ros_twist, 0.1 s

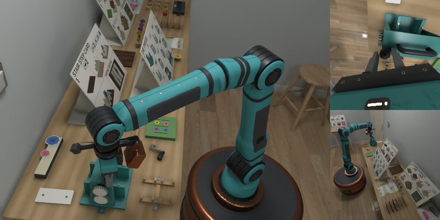R 722 152 961, -1 0 -100, -3 -100 0, 36. Camera 801 752 1783, -28 -69 -66, -95 30 9

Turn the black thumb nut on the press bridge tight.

twist: {linear: {x: -0.001, y: -0.003, z: 0.007}, angular: {x: -0.01, y: -0.08, z: 0.03}}
gripper: {position: 0.000}
